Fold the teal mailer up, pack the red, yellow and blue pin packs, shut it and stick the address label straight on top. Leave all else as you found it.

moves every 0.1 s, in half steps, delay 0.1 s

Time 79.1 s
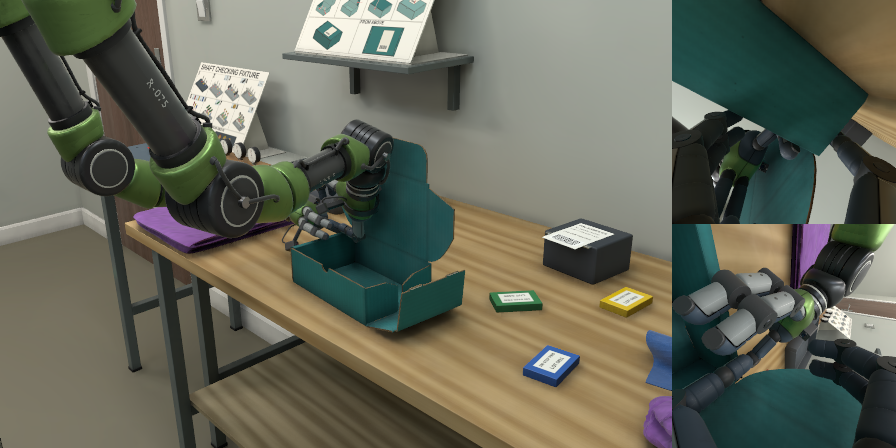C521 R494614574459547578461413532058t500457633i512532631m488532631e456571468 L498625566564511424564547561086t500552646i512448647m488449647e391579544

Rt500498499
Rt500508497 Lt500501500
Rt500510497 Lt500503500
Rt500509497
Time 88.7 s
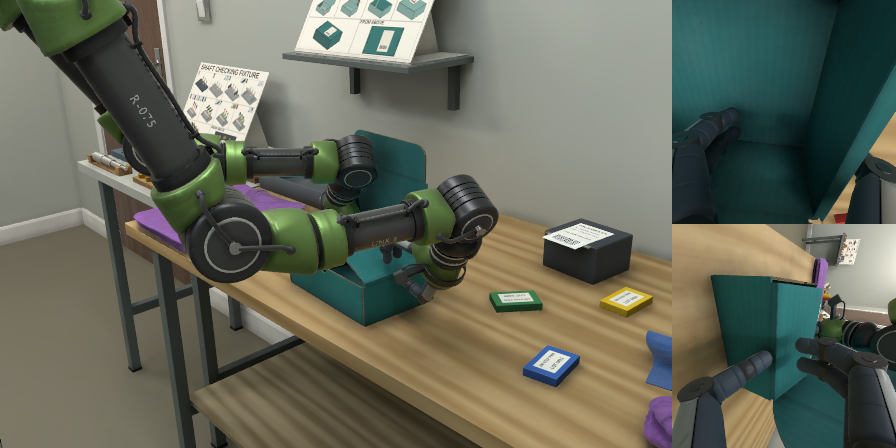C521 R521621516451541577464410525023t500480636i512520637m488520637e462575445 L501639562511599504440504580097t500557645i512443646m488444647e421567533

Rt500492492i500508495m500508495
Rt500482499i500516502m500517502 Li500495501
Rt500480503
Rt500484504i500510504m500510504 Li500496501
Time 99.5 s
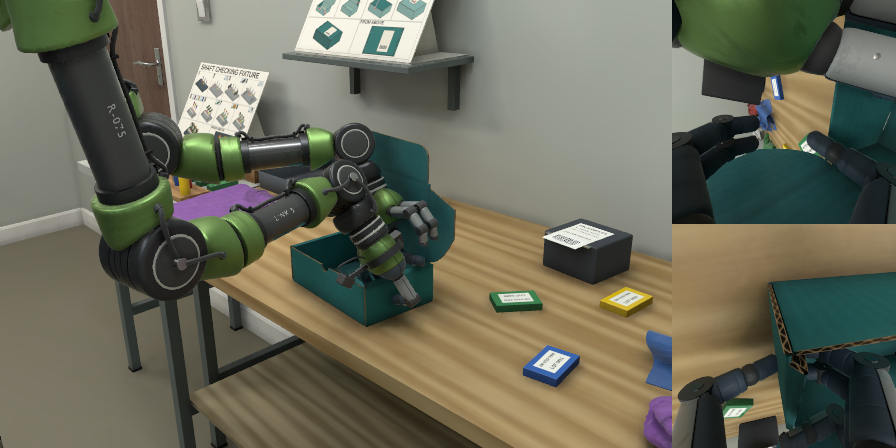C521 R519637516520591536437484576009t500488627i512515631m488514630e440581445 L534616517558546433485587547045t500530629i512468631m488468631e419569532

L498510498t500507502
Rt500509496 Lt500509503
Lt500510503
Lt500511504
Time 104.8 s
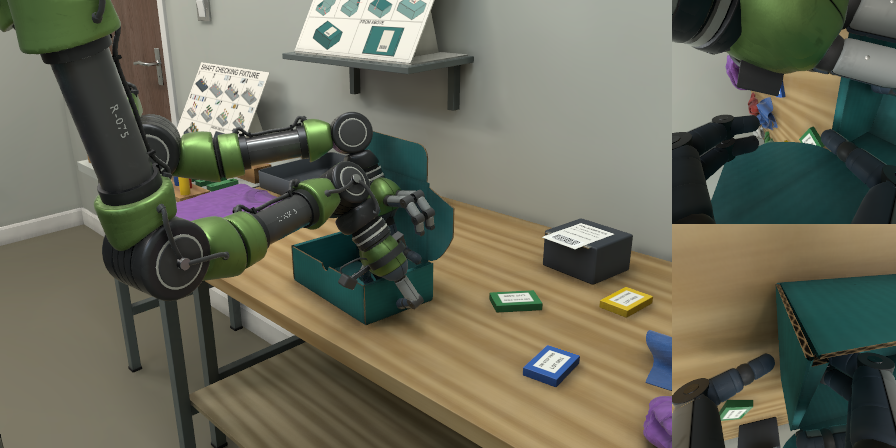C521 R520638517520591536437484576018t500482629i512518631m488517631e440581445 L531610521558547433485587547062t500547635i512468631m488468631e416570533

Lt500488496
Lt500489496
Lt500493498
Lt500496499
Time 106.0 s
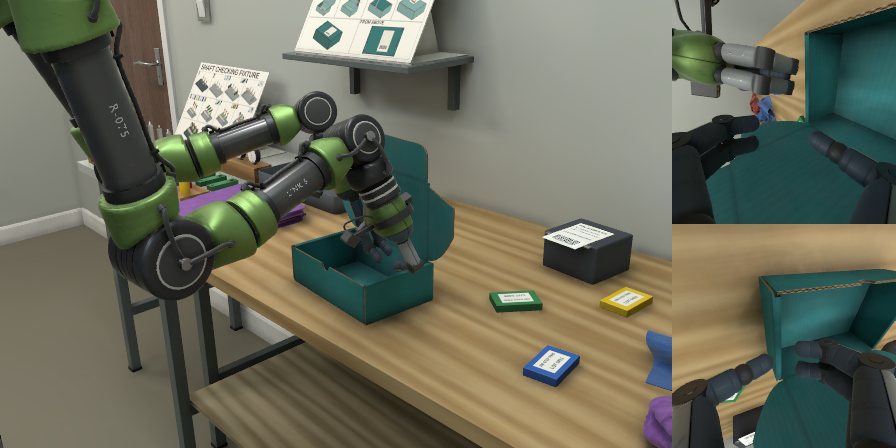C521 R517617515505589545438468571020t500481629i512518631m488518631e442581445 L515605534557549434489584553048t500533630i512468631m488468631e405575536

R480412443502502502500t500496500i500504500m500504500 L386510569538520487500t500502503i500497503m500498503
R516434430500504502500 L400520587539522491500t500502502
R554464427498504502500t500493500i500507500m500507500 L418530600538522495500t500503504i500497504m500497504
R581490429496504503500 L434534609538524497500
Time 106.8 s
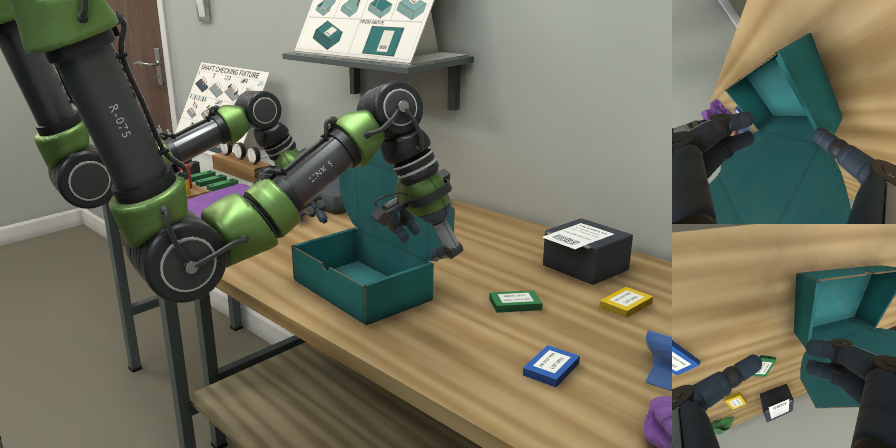C521 R533605493504590543441467574046t500468630i512531631m488531631e450580443 L486615570544574449515550585064t500541639i512460640m488460640e388580537

R602534455494504499500t500494507m500506507 L497540618538528506500t500506506i500496506m500496506
R604536459494506499500t500491513i500511513m500511513 L510538612538530507500t500504504i500496504m500496504
R605538463492506499500t500494508i500506509m500507509 L522534602536532510500t500507503i500493503m500493503
R606538465491506497500t500491506i500508506m500509506 L533528592536532510500i500495501
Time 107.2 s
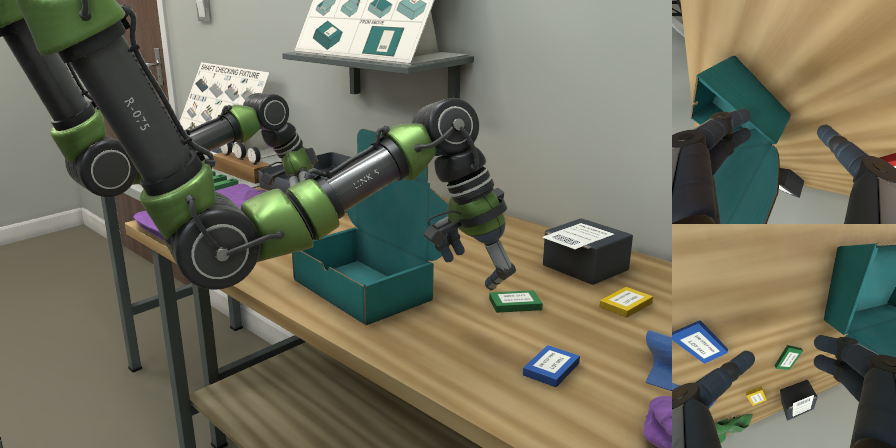C521 R552611486505591540443469576069t500457643i512543644m488543644e461576445 L487622590532585459530532590076t500547645i512454646m488454646e395577545

R606536467491506497500t500494502i500504502m500504502 L542522578534532510500t500506500i500494500m500494500
R607532471489506498500t500488501i500512501m500512501 L550516566534534510500t500506500i500494500m500494500
R608526477487508498500t500495501i500506501m500505501 L562510550533536512500t500508500i500492500m500492500
R609518487486508499500t500489500i500511500m500511500 L569504536531536513500t500508500i500492500m500492500
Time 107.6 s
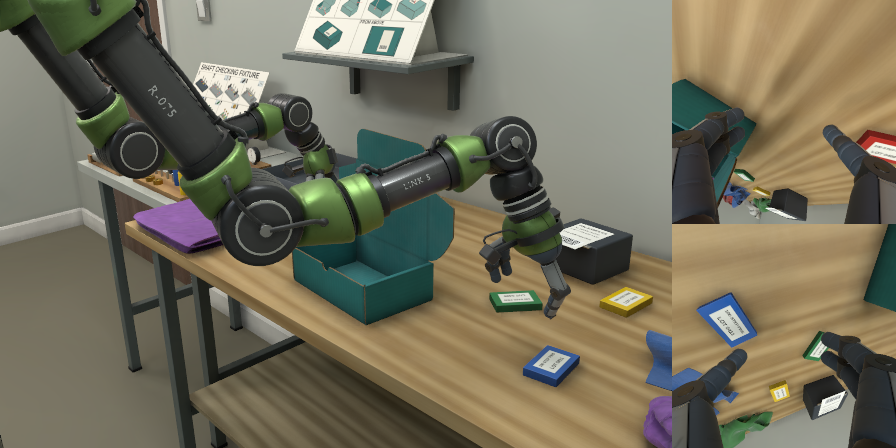C521 R571617480506594535446474580088t500447645i512552647m488552647e476568447 L495626603519594471547517587092t500555646i512447647m488447647e406571552

R590510494486508499500t500485501i500516500m500516500 L561498522524530510500t500505500
R555502498t500483501i500519500m500519500 L536496510515518505500
hold
Rt500492500i500507500m500507500
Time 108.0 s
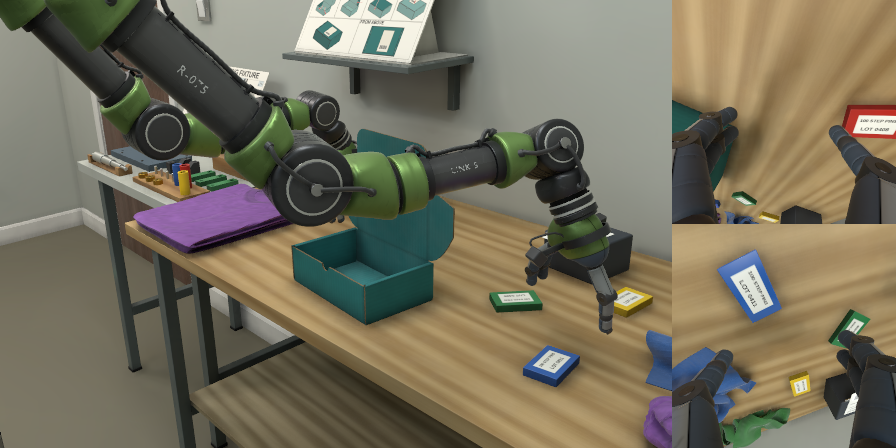C521 R583619480507596529448479583121t500431646i512569647m488570647e487560451 L503626606511597479557511581101t500560646i512441647m488442647e414566555

Rt500495499i500503500
hold
R500500500
L500500500
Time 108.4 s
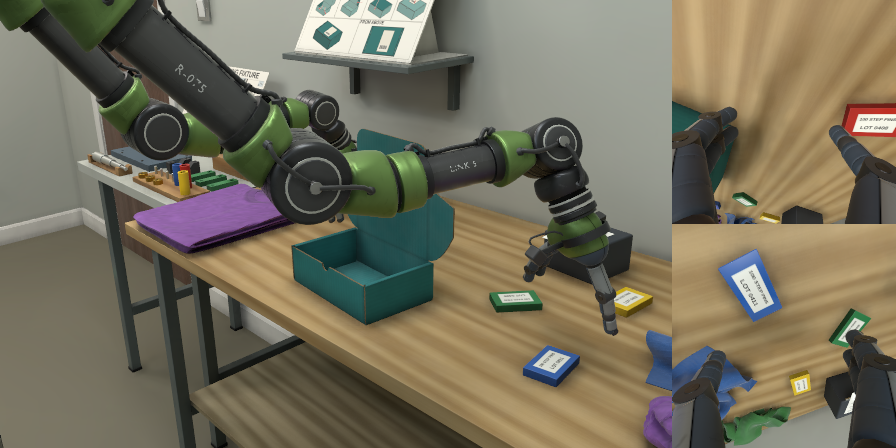C521 R583619480507596528448479583126t500425645i512574647m488574647e487560451 L503626606511597480558510581102t500560646i512441647m488441647e414566555

hold
hold
hold
hold
hold
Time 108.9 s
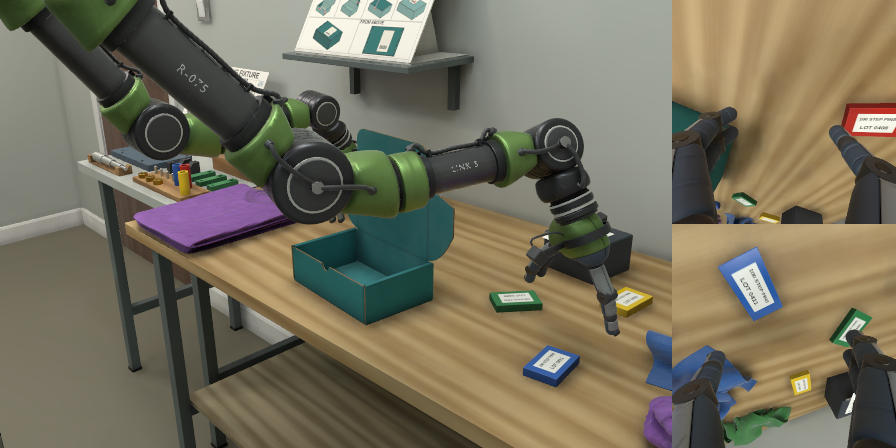C521 R583619480507596528448479583126t500425645i512574647m488574647e487560451 L503626606511597480558510581102t500560646i512441647m488441647e414566555

hold
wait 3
B503499501
B510495506
B520490512
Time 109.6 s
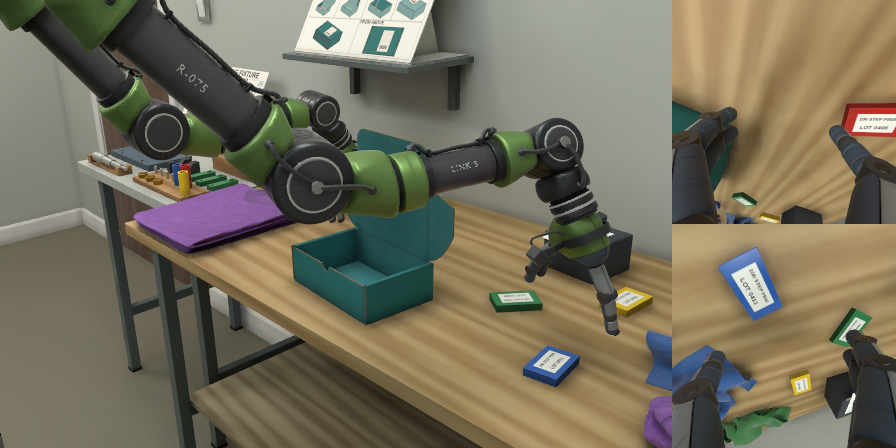C521 R583619480508596528448479583126t500425645i512574647m488574647e489560452 L503626606511597480557510581102t500560646i512441647m488441647e416566555

B531486517
B539483521
B544481524
B545480525
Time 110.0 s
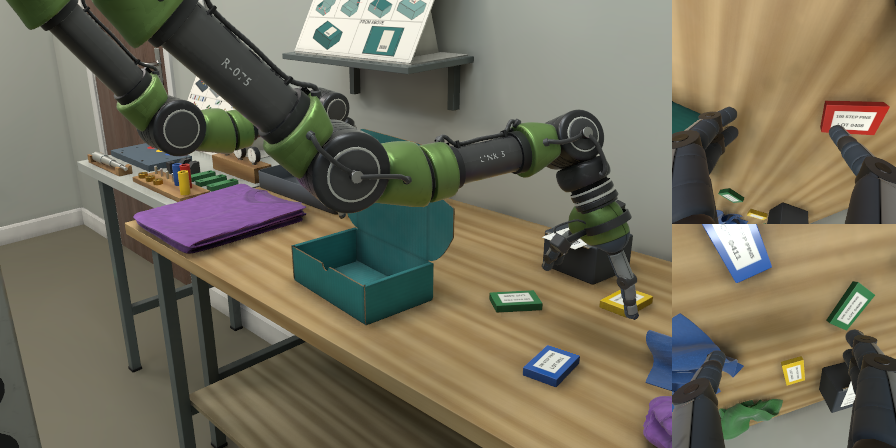C521 R598619494506596529444479580126t500425645i512574647m488574647e508559461 L511626615512597480553511584102t500560646i512441647m488441647e428565560

B544480524
B540482522
B533485519
B524489514
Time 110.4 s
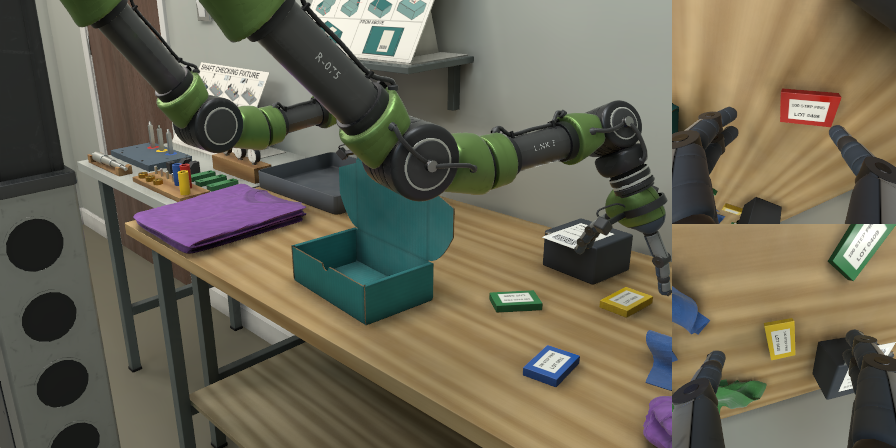C521 R616619512504596529438479576126t500425645i512574647m488574647e526560472 L521626627513597481547510588102t500560646i512441647m488441647e440566565

B513494508
hold
hold
hold
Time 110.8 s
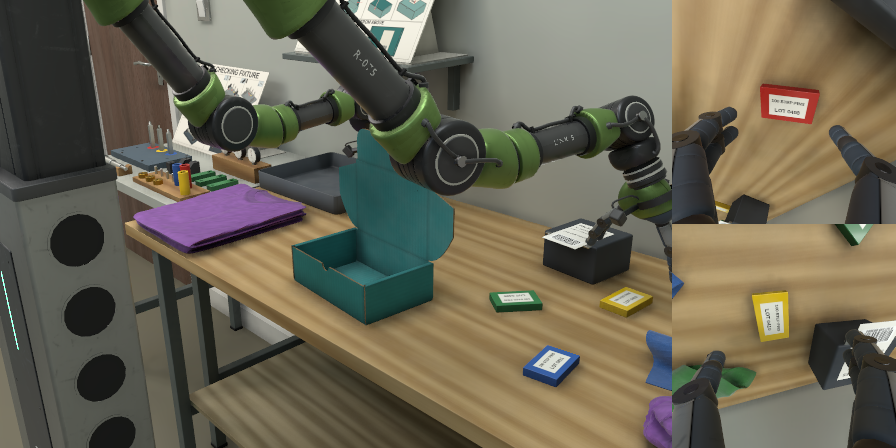C521 R620619518503596529437479574126t500425645i512574647m488574647e529560475 L523626631514597482545511589102t500560646i512441647m488441647e442566566

hold
hold
hold
hold
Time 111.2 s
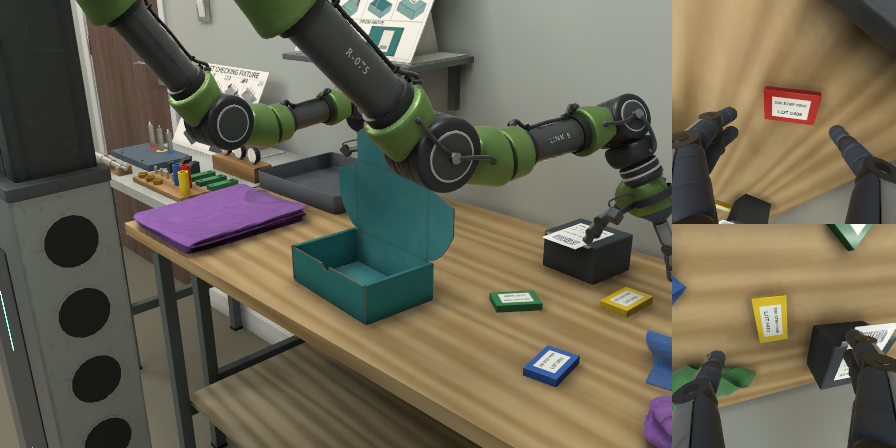C521 R620619518503596529436479574126t500425645i512574647m488574647e530559475 L522626630514597482545510589102t500560646i512441647m488441647e442566567

hold
hold
hold
hold
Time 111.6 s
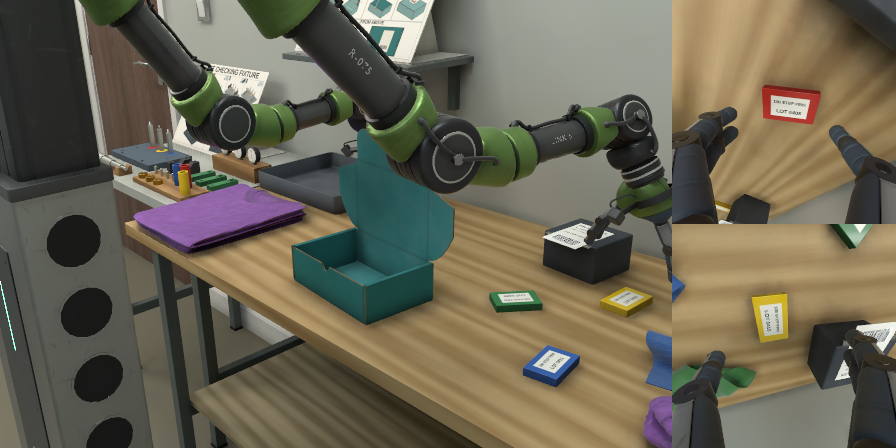C521 R620619517503596529437479574126t500425645i512574647m488574647e530560475 L522626630514597482545510589102t500560646i512441647m488441647e442566567

hold
R498504498498500498500t500504500i500496500m500497500 L498502500
R498508498497500496500t500512500i500488500m500488500 L498504498502500500500
R496512499495502497500t500512500 L498506498504500497500
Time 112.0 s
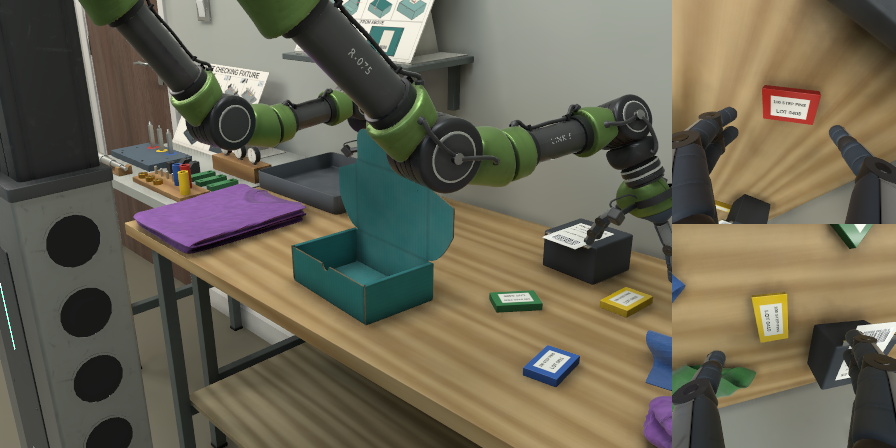C521 R620619518503596529436480575126t500426645i512573647m488573647e530560475 L523626631514597482545510589102t500560646i512441647m488441647e442566567

R496512499495502497500t500512500i500490499m500490499 L500506498
R496512499495502495500t500512500i500489500m500490500 L500506500504500497500
R498514498495500495500t500512500i500489500m500489500 L498506500
R498514498495500495500t500512500i500488500m500488500 L498508500504498499500
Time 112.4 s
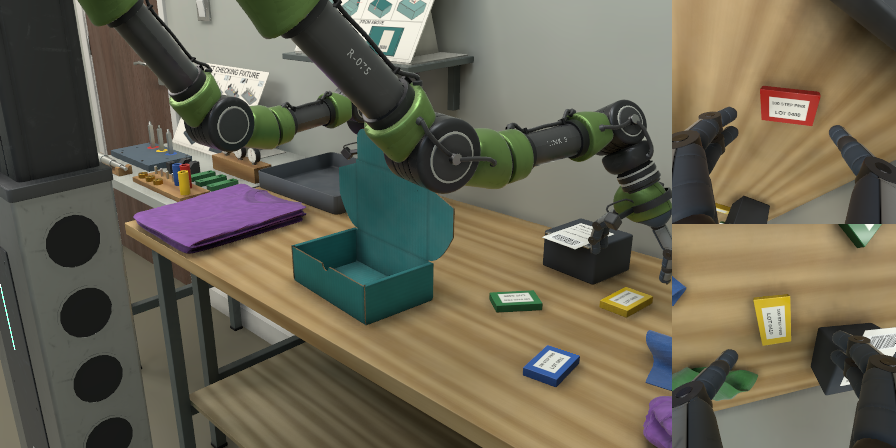C521 R620622517506596526437483576100t500441646i512559647m488559647e529560475 L523627631515597483545508589102t500560646i512441647m488441647e442566566

R498512498495502497500t500501500i500500499m500501500 L498506500
R498512498495502497500t500504500i500497500m500498500 L500506500504498497500
R498514498495502495500t500503500i500497500m500497500 L500506500504500497500
R496522499493502493500i500494501m500496500 L500512498506500497500
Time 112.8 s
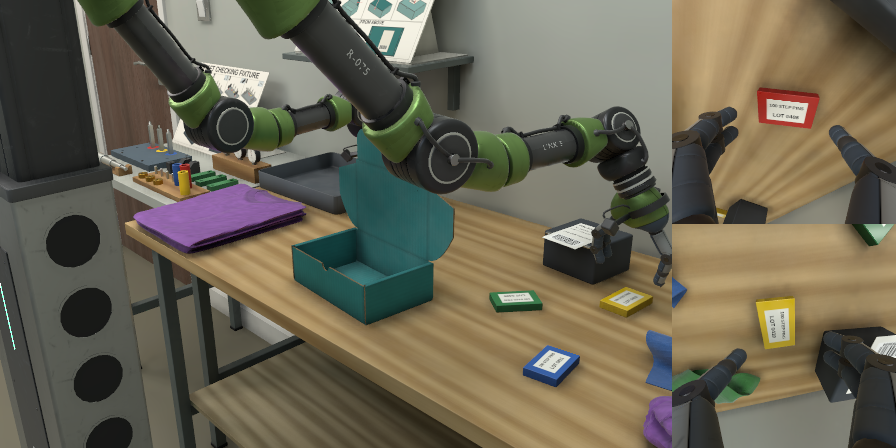C521 R620624517508597523437487576085t500449646i512551646m488552647e528560476 L523629631516598485544507590102t500560646i512441647m488441647e441567566

R496528499490502492500t500503500i500495500m500496500 L498516498506500497500
R496534501488504492500i500499500m500499500 L498520498508498497500
R496536503488504490500t500506500i500496500m500496500 L498520498508498497500
R496536501490502492500t500501500i500499500m500499500 L497524496506498497500
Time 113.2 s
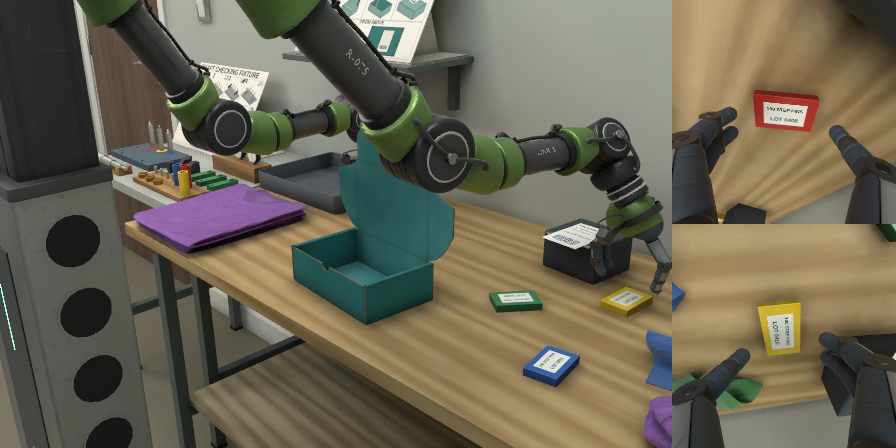C521 R620630517513598517438495578076t500454646i512546647m488548647e528560478 L523632631518598489544502590102t500560646i512441647m488441647e440568564

R496534499t500505500i500495500m500496500 L498526498
R498534498t500498500i500501500m500499500 L498526498
R498532498498500498500 L498524498
R498522498 L498516500
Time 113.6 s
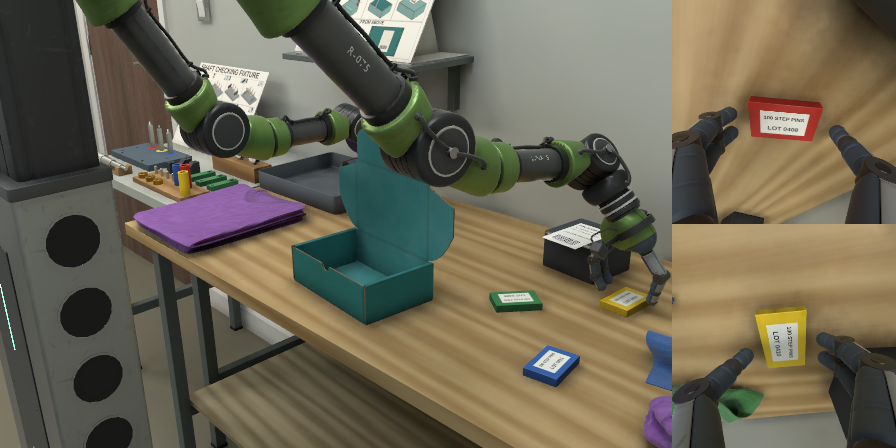C521 R620637517516598514438499579070t500457646i512543647m488545647e529558480 L523637631519598491543500590102t500560646i512441647m488441647e440568564

Rt500498500
hold
L498500498
hold
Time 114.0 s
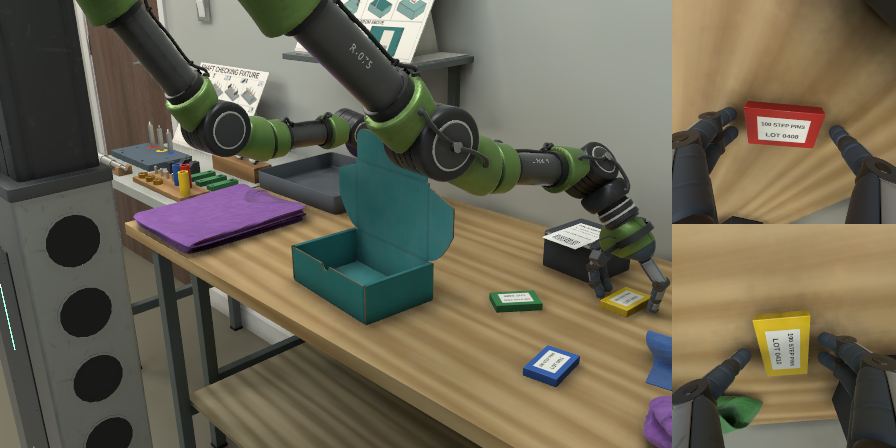C521 R620638517516598513438500579073t500454646i512545647m488545647e529557480 L523639631519598491543500590102t500560646i512441647m488441647e440568564

Rt500504500i500496500m500496500 Lt500497500i500504500m500504500
Rt500505500i500495500 Lt500496500i500505500m500505500
Rm500495500 Lt500496500m500505500
Rt500505500i500495500m500495500 Lt500496500i500506500m500505500
Rt500505500i500495500m500495500 Lt500496500i500506500m500505500
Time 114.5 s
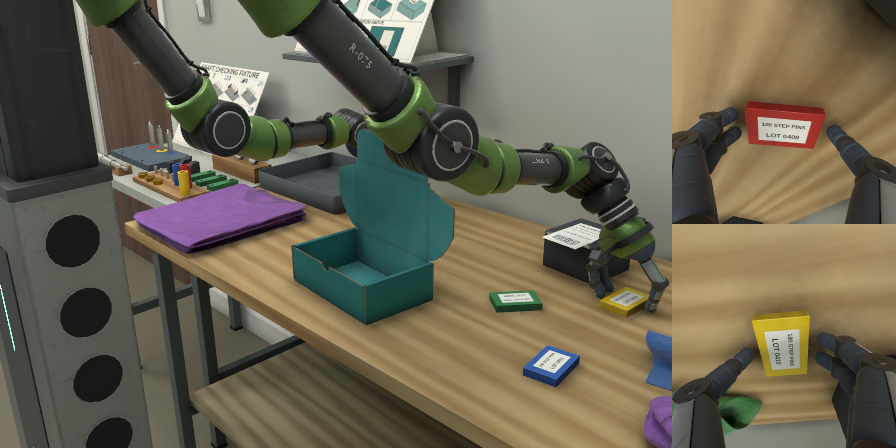C521 R620638517516598513438500579066t500459646i512543647m488541647e529557480 L523639631519598491543500590094t500556646i512444646m488446647e440568564

Rt500505500i500495500m500495500 Lt500496500i500506500m500505500
Rt500505500i500495500m500495500 Lt500496500i500506501m500505500
Rt500505500i500495500m500495500 Lt500496500i500506501m500505500
Rt500505500i500495500m500495500 Lt500496500i500506501m500505500
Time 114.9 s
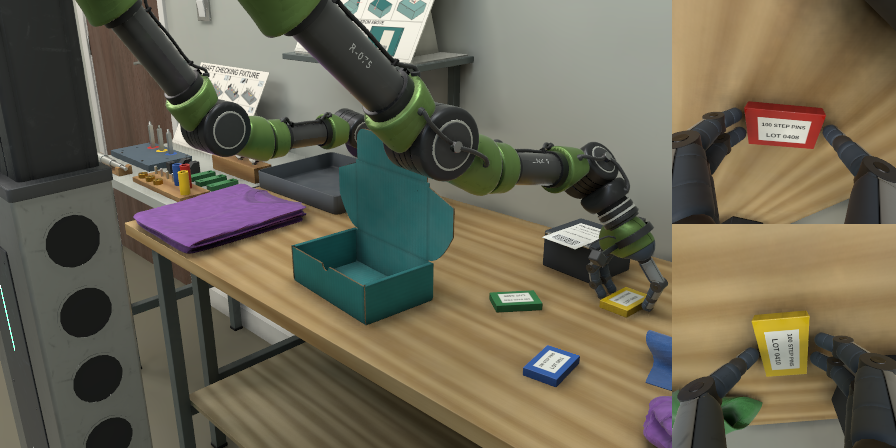C521 R620639517516598513438500579056t500464646i512540646m488535647e529557480 L523639631519598491543500590085t500551646i512447646m488452647e440568564

Rt500505500i500495500m500494500 Lt500496500m500505498
Rt500500499i500495500m500499499 Lt500495500i500505500m500499500
Ri500495500 Lt500501500i500505500m500499500
Ri500495500 Lt500501500i500505500
Li500506501
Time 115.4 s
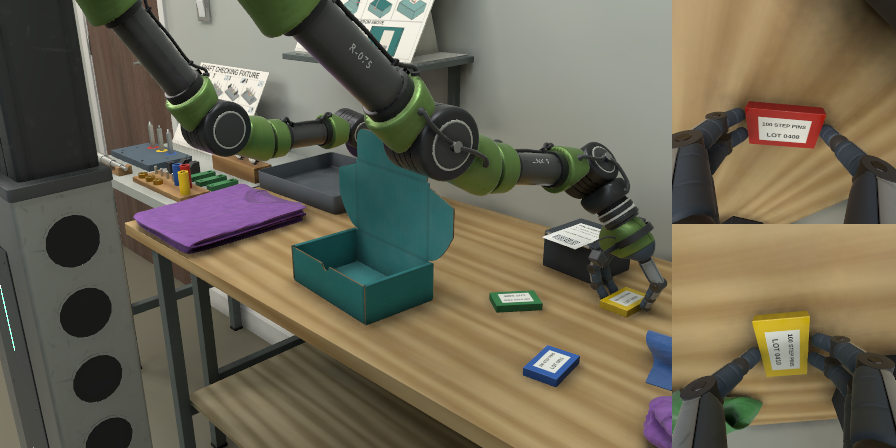C521 R620639517516598513438500579052t500466645i512537646m488533646e529557480 L523639631518598491543501590081t500549646i512451646m488452646e441568564

Ri500495500m500500501 Li500506500
Rt500503500i500498500m500497500
Rt500508499i500495499m500494499 Li500505499
Rt500511498i500492499m500491498 Lt500498500i500502500m500502500
Lt500493500i500505501m500506501
Rt500510498i500493499m500489498 Lt500489499i500508500m500509500
Rt500510498 Lt500489499i500510500m500509500
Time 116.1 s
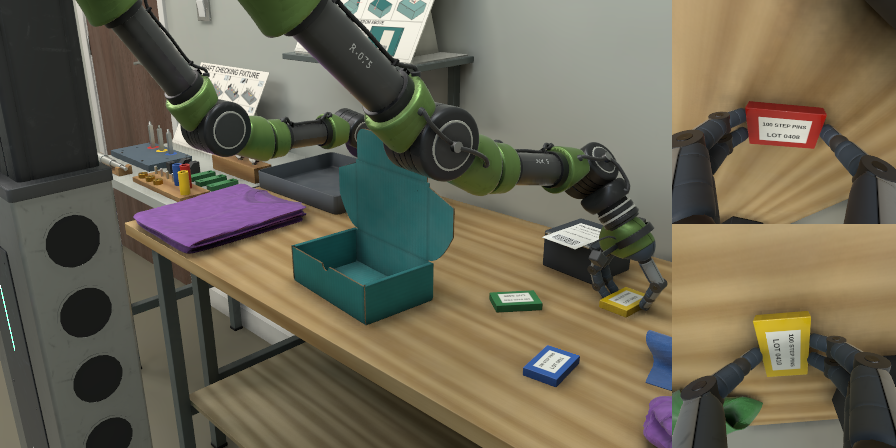C521 R620639517516598513438500579048t500468645i512534646m488533646e529557480 L523639631518598491543501590077t500547646i512453646m488454647e440568564

Lt500488500i500512500m500511500
Lt500489500
hold
Lt500489499
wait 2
R498474498 L500480500
R496450499 L498462498
R493424497 L492446499
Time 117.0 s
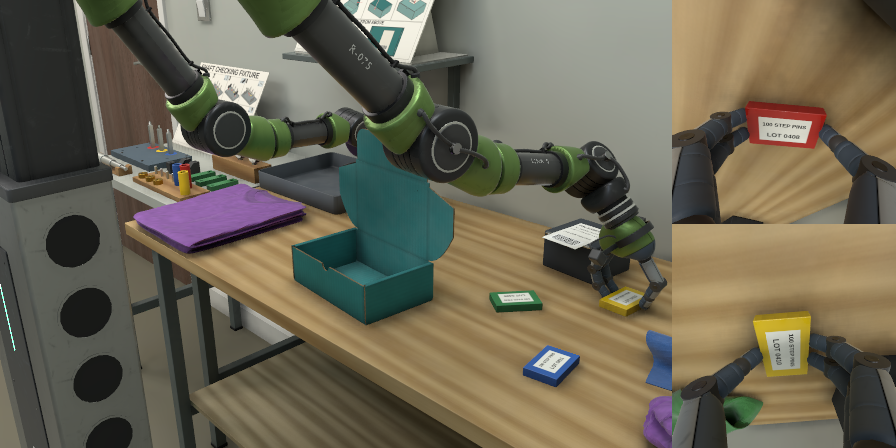C521 R620636517516598513438500579047t500468645i512533646m488533646e528559480 L523636631518598491543501590075t500547645i512455647m488455647e440568563

R488412492 L486442499
R484408489 L480442500
R484414489 L480448500
R488440492 L486464500
